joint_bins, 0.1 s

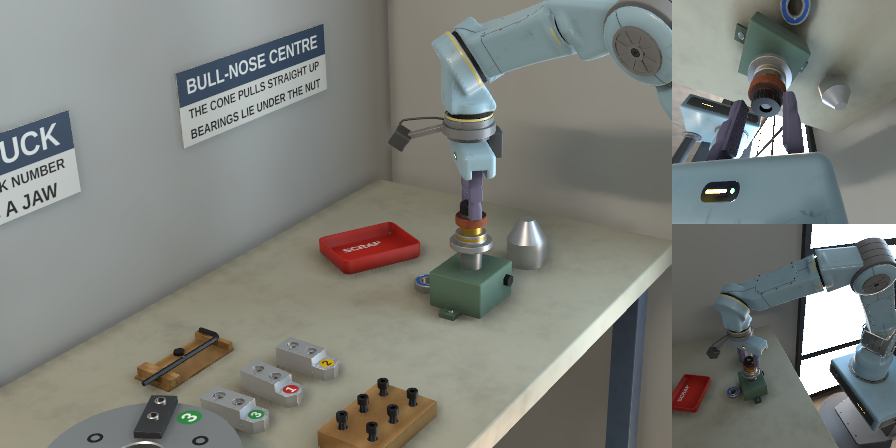R joints -26 31 -45 91 0 80 94, 572 -36 146, 0 0 -100, 64 -77 0, 42. Torso joints 423. Camera -92 1119 680, 56 -73 -39, -80 -59 -5

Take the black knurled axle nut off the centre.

120 131 115 131 135 130 164 148 128
